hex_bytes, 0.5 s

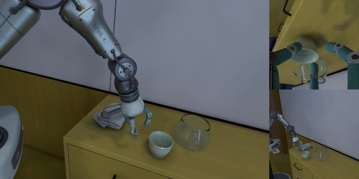R 53 331 427, 31 94 13, 14 -18 97, 43, tips 0 -29 123, 24 14 123, -24 14 123. Camera 1180, 5 41 91, 99 -13 0

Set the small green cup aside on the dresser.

6957958B37FC799814A24800800800800800800800800800
